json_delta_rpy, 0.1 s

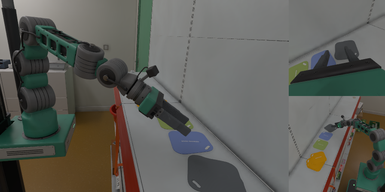R 592 -388 1175, 80 -30 -53, -35 -94 0, 59. Camera 368 -813 1417, 21 92 -33, 98 -20 6

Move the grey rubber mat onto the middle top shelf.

{"arm": {"position": {"x": -0.7, "y": 0.1, "z": 0.4}}}
